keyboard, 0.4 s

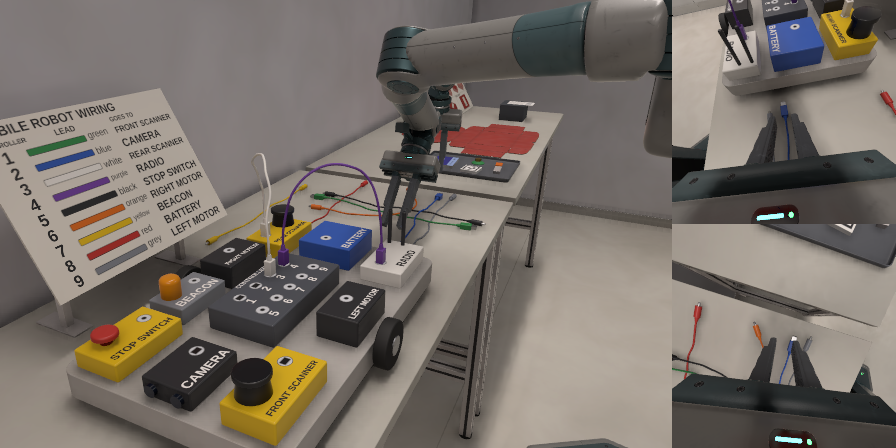R 278 451 1494, 2 99 12, 95 1 -30, 29. L 128 471 1132, -31 74 -60, -88 1 47, 28. Base. Camera 542, 0 39 92, 100 0 0

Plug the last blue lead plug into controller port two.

R> d12 r3 s6 i2 e5 l1 x1 L> d1 f12 w2 k5 j3
